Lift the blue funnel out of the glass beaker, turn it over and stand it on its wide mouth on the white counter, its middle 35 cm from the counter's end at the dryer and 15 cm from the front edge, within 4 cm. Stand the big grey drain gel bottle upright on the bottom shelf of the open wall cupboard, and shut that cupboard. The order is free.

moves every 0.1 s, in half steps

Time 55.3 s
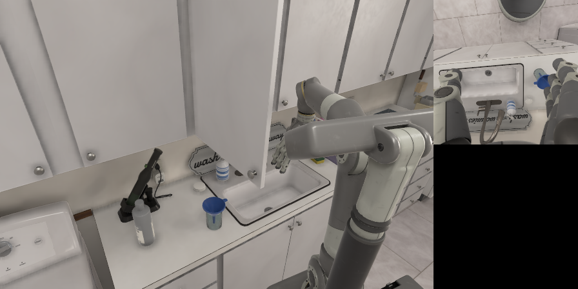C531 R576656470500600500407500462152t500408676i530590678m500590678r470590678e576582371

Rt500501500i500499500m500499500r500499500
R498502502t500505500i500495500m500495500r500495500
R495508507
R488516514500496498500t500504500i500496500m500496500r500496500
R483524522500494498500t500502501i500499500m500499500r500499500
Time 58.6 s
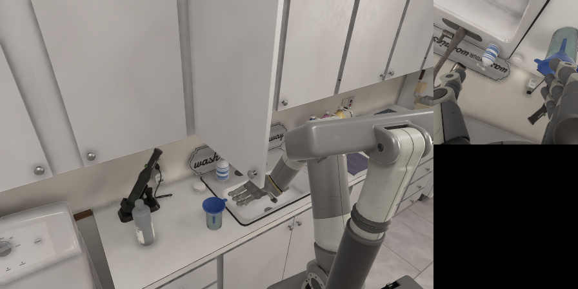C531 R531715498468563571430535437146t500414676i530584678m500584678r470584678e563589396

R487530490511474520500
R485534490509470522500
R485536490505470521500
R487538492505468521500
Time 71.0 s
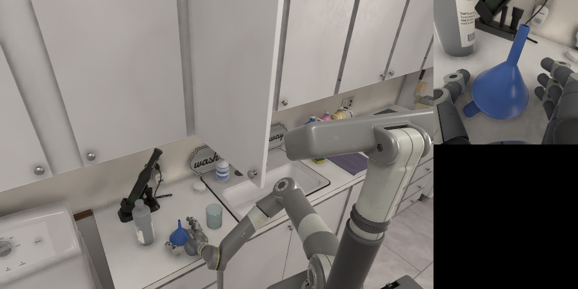C531 R451766473437529572570481569124t500423675i530569679m500570678r470571678e568687457

R499440482499498504500
R498428471499498506500
R495418463499498508500
R494414457499498508500t500501500
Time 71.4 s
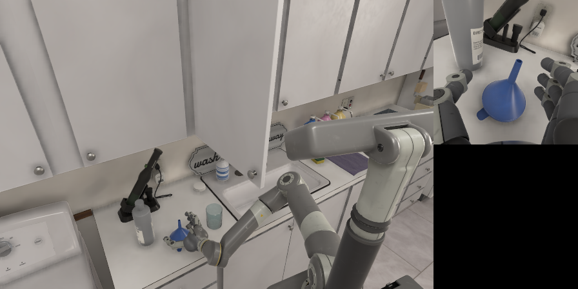C531 R451751467434527570569484570120t500427676i530569679m500570678r470570678e571680457

R492414454499496508500
R486420458499496510500
R473430464498496512500
R457446474500496512500
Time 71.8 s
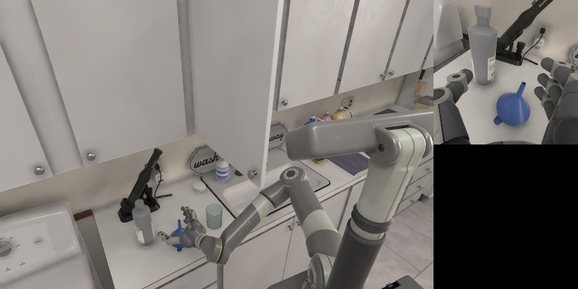C531 R447733458431523568568490573119t500428676i530569679m500570678r470570678e572674457

R444462484500496514500
R438476493498494514500
R439488499498494512500
R451496503499496510500
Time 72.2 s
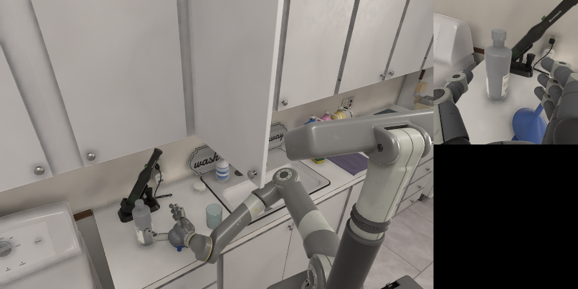C531 R434727456427517566566497575119t500428676i530569679m500570678r470570678e564676457

R467500501499498506500
R484498502499498504500
R496500501
hold
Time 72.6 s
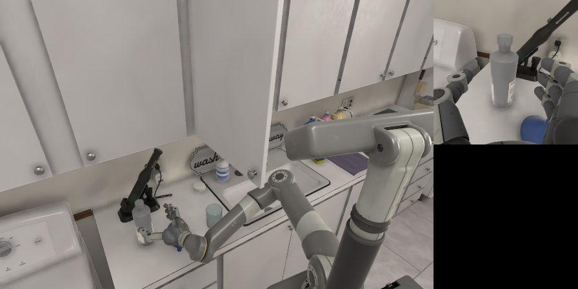C531 R429727456425515565565500576119t500428676i530569679m500570678r470570678e561677456

hold
hold
R493504505t500505500i500496500m500495500r500495500
R486510512
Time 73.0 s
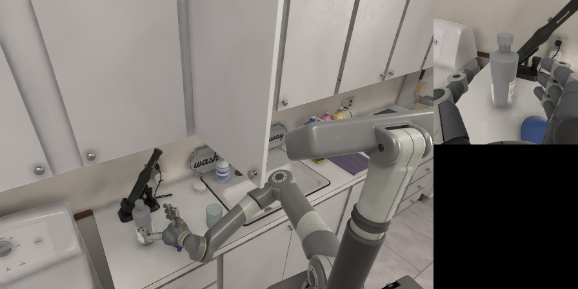C531 R428727457425515565565500576115t500430676i530567678m500568678r470568678e560678456

R473518522500498500500m500495500r500495500
R463524529500496500500i500496500m500496500r500496500
R461524533t500502500
R463524531500498500500t500503500
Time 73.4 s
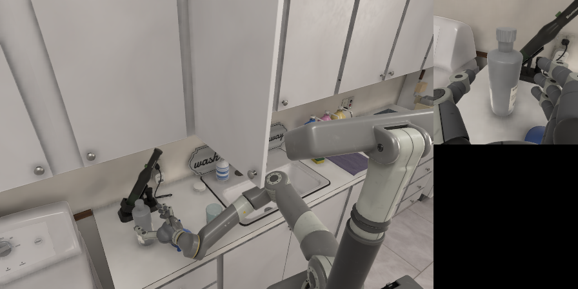C531 R420732463424515563564500577107t500433676i530563678m500563678r470563678e556678455

R466522527m500497500r500497500
R470518524m500499500r500500501
R473514522t500503500i500498500m500498500r500498500
R477514521t500503500i500497500m500496500r500495500
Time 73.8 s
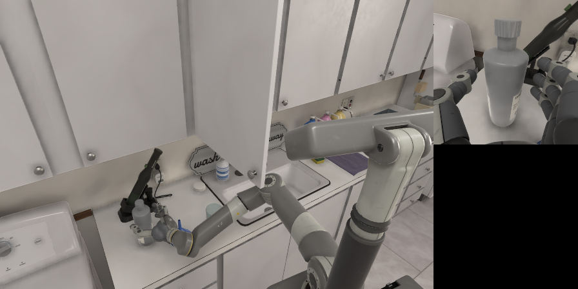C531 R414736469424515563564500577103t500435676i530562678m500561678r470562678e550680454

R484510516t500504500i500496500m500495500r500496500
R491506509t500504500i500496500r500496500
R495502503i500496500
Rt500503500
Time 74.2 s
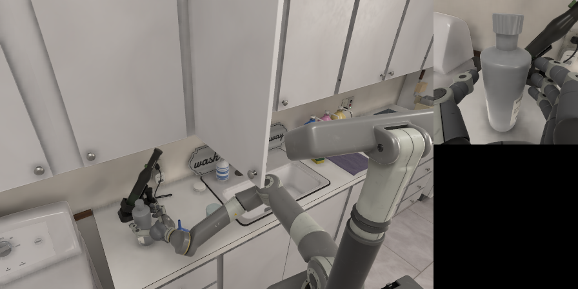C531 R412738471424515563564500577095t500439676i530558678m500557678r470557678e548681453

Rt500501500i500499500m500498500r500499500
Rt500506500i500497500m500495500r500495500
Rt500506500i500493500m500493500r500493500
Rt500511500i500489500m500488500r500488500
Rt500509500i500488500m500488500r500488500
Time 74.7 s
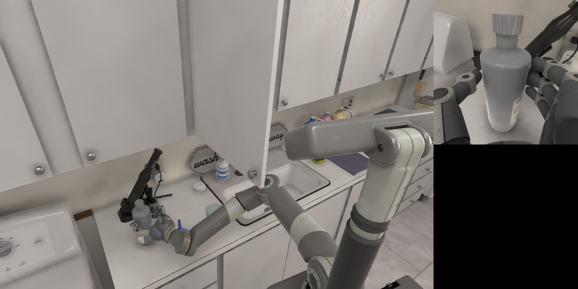C531 R412738471424515563564500577081t500445676i530551678m500550678r470550678e548681453

Rt500511500i500488500m500488500r500488500
Rt500511500i500488500m500488500r500488500
Rt500504500i500499500m500498500r500498500
Rt500514498i500496499m500495499r500495499
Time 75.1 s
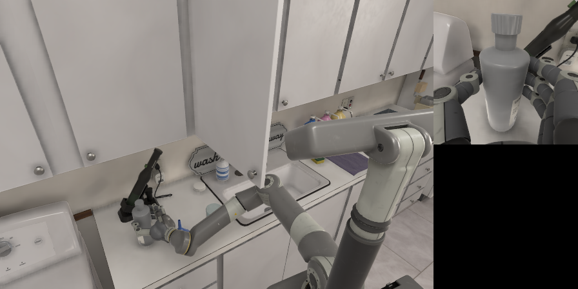C531 R412738471424515563564500577069t500450676i530543679m500542679r470543679e548681453

Rt500524495i500491498m500490498r500490498
Rt500527494i500488497m500487497r500487497
Rt500527494i500486497m500485497r500485497
Rt500527494m500485497r500484497
hold
Rr500485498
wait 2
R502492498
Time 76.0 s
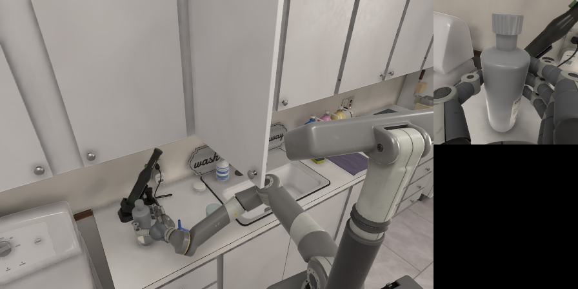C531 R411738471424515563564500577065t500453676i530541678m500541678r470542678e548681453

R502480498
R505458497
R505436497
R507420493
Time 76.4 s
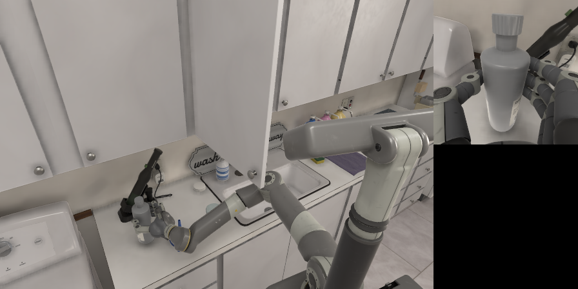C531 R412731470424516563564500577065t500453676i530541678m500541678r470542678e550676454

R507414495
R507422495
R505436495
R505454497
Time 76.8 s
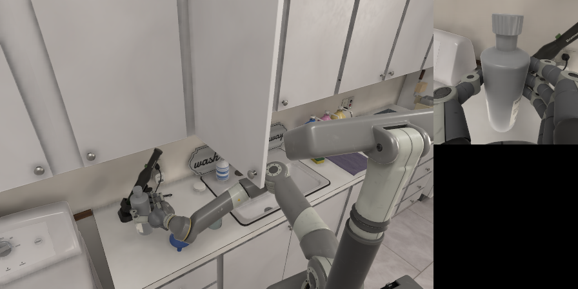C531 R413715469424516563564500577065t500453676i530541678m500541678r470542678e553665454

R504470499
R502482498
hold
hold
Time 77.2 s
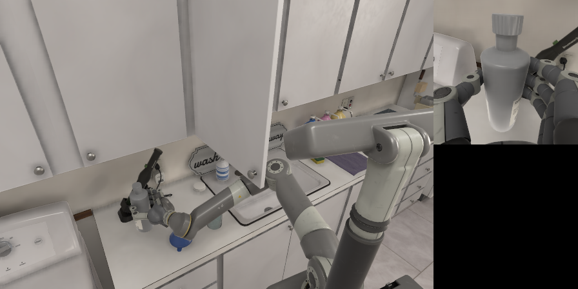C531 R413711469424516563564500577065t500453676i530541678m500541678r470542678e553662453

hold
R502496500
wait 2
R504494499
hold
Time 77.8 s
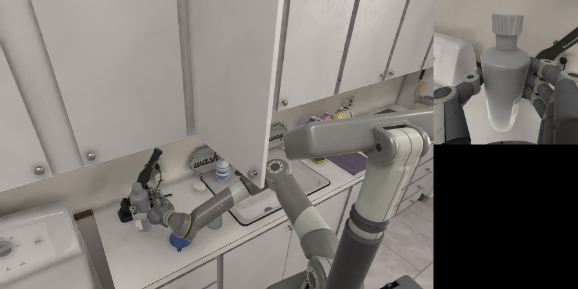C531 R414712469424515563564500577065t500453676i530541678m500541678r470542678e553662453

hold
hold
R508494503
R519492509
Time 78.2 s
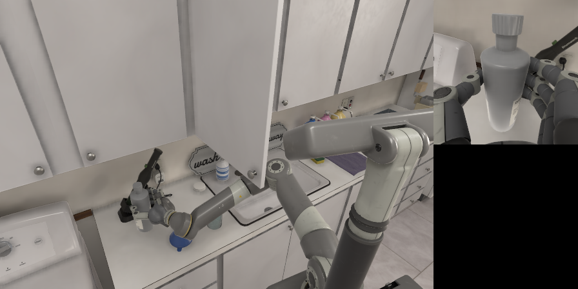C531 R415711470424515563564500577065t500453676i530541678m500541678r470542678e554662453

R534490519
R547490527
R563488537
R576486545
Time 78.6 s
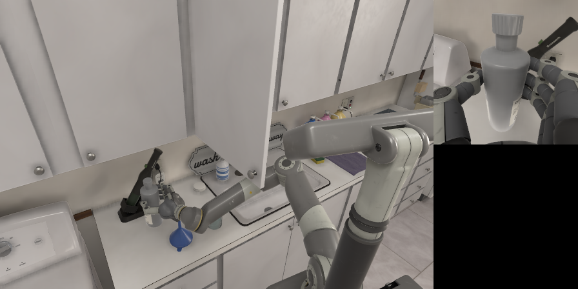C531 R426710477424515563564500577065t500453676i530541678m500541678r470542678e564659455

R587484553
R591484556502502500500
R593486556
R593484556
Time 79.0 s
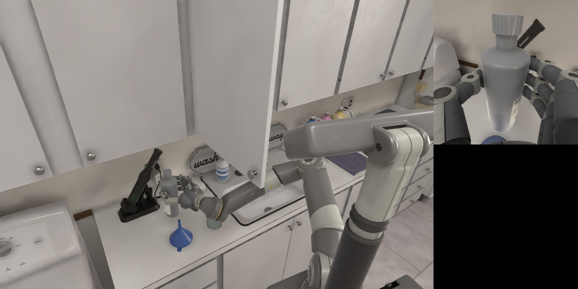C531 R446708489424515564564500577065t500453676i530541678m500541678r470542678e584653454

R593484558500502502500
R593484556
R593484554500502500500
R593480554500504500500
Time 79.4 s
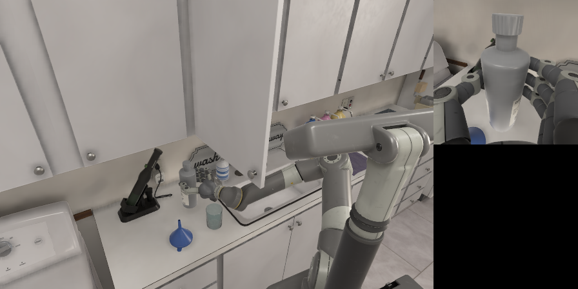C531 R466705502425515565565500576065t500453676i530541678m500541678r470542678e603649448

R594478550500506500500
R594476546502506500500
R593470542502508500500
R594468538500510502500
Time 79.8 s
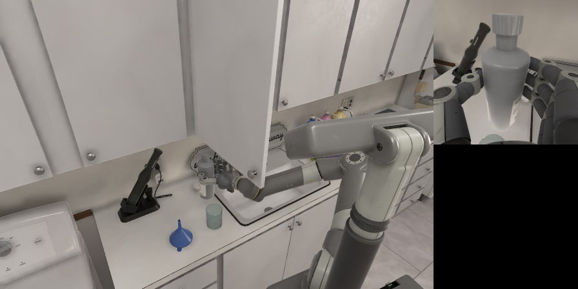C531 R487700512429515569569500572065t500453676i530541678m500541678r470542678e619644440

R594466536500510502500
R594464534502510500500
R588458531502510500500
R581450528500510500500
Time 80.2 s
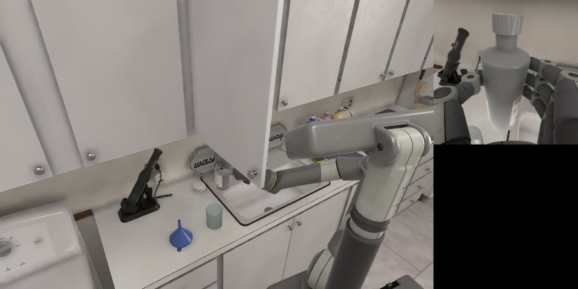C531 R507692520434515574574500567065t500453676i530541678m500541678r470542678e631640429

R568436522500508500500
R556426516500508502500
R543414512502506502500
R533402509502504500500
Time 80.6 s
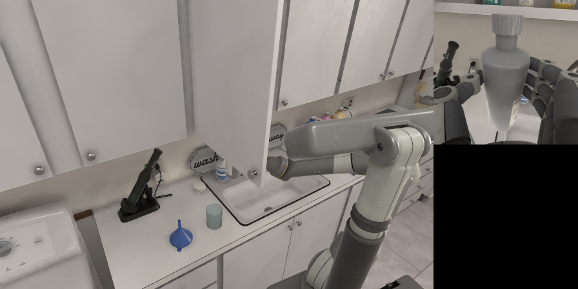C531 R519676524438515577578500563065t500453676i530541678m500541678r470542678e636629418

R527394506
R524390503502502500500
R522390503502504500500
R522390503
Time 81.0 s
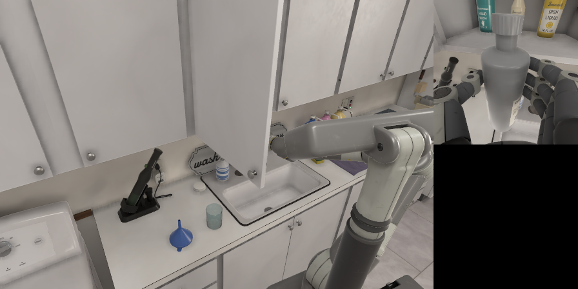C531 R524652525439516578579500561065t500453676i530541678m500541678r470542678e633615405

R520388503
R522388503502502502500
R524388503
R521392505502502500500
